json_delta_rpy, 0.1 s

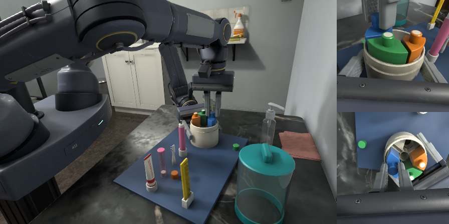R 538 96 112, 0 0 -100, -99 17 0, 17. L 513 92 42, 42 -87 -26, -90 -44 0, 89. Base. Camera 526 -466 365, -20 89 -41, 98 18 -8

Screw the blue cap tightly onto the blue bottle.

{"right": {"grip": 0.29}, "left": {"grip": 0.74}}
